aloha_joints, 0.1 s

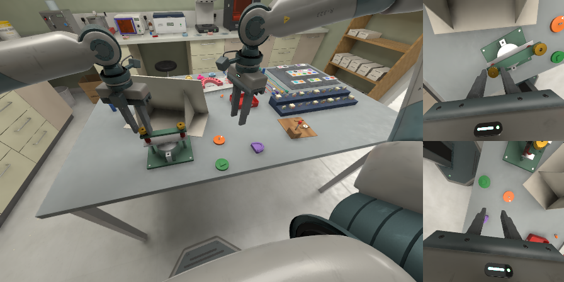R joints 139 44 -128 122 -62 73 146, 484 -244 184, 0 0 -100, 99 11 0, 44. L joints 102 28 -88 105 102 -94 -127, 563 94 152, 0 0 -100, -41 -91 0, 40. Torso joints 639. Camera 131 -26 502, 64 -21 -74, -31 -95 0
[1.786, 0.495, -1.540, 1.831, 1.786, -1.649, -2.213, 0.31, 2.417, 0.771, -2.235, 2.127, -1.074, 1.282, 2.544, 0.34, 0.639]

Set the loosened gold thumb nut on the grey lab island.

[1.830, 0.496, -1.600, 1.829, 1.814, -1.603, -2.061, 0.18, 2.418, 0.771, -2.235, 2.128, -1.074, 1.282, 2.545, 0.34, 0.639]
